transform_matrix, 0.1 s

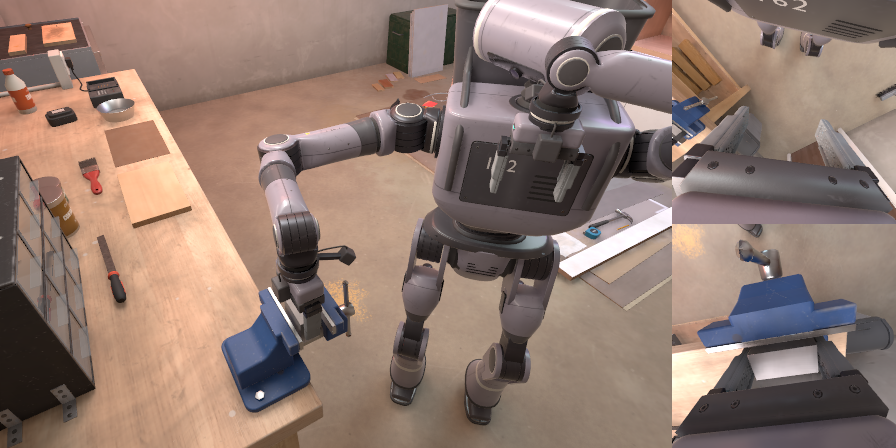R 474 -373 98, 0 -2 -100, 71 71 -1, 76. L 279 -19 321, 0 0 -100, 0 100 0, 94. Camera 920 -181 729, -74 -20 -65, -26 97 -1
right matrix: -0.709 0.705 0.003 0.474 0.705 0.709 -0.022 -0.373 -0.018 -0.013 -1.000 0.098; gripper: 0.076
left matrix: -1.000 -0.001 0.000 0.279 -0.001 1.000 -0.002 -0.019 0.000 -0.002 -1.000 0.321; gripper: 0.094

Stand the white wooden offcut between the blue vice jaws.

right matrix: -0.709 0.705 0.003 0.474 0.705 0.709 -0.022 -0.373 -0.017 -0.013 -1.000 0.097; gripper: 0.094
